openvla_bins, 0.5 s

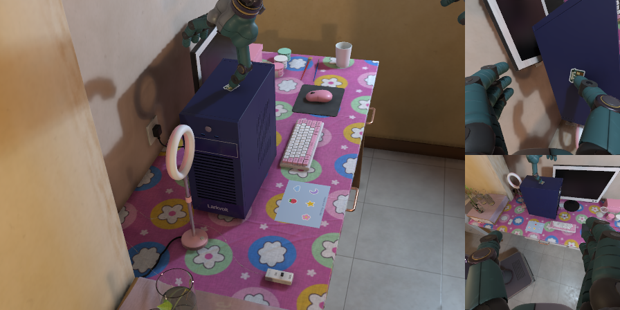R 626 -431 1543, -78 50 37, 5 -55 84, 202, tips 0 -119 232, 37 116 235, 0 116 235, -37 116 235. L -54 -300 1701, -36 46 81, 64 76 -14, 160, tips 0 95 232, 37 -93 234, 0 -93 234, -37 -93 234. Camera 2009, -7 -79 -61

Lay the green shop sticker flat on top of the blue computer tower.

127 128 128 128 128 128 255 128 128 128 128 128 128 128 128 128 128 128 128 134 131 122 127 129 127 211 128 129 128 128 128 128 128 128 128 128 128 128
